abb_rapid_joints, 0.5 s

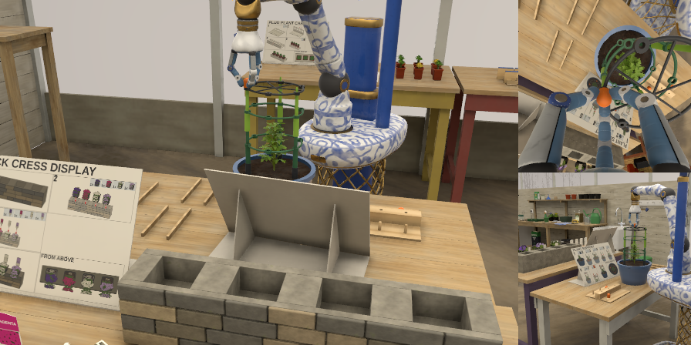R joints 18 22 21 68 -8 90 -114, 539 -40 429, 0 -1 -100, -42 91 -1, 15, tips 0 -17 146, 13 8 146, -12 7 145. Torso joints 482. Base. Camera 1744 838 769, -76 -53 -39, -57 82 0
MoveAbsJ [18.3,22.4,20.8,68.4,-8.2,90.5,-114.1], vmax, fine, tool0;
g_MoveTo 14.8;
Set_thumb [0.0,-17.2,146.2];
Set_index [13.2,8.4,146.4];
Set_middle [-11.6,6.8,145.5];
Set_torso [482.4];
Set_base [0.0,0.0,0.0];

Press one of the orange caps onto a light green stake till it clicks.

MoveAbsJ [18.4,22.3,20.7,69.6,-8.1,89.3,-114.1], vmax, fine, tool0;
g_MoveTo 0.2;
Set_thumb [0.0,-10.2,143.2];
Set_index [5.0,2.2,141.1];
Set_middle [-3.7,2.6,141.5];
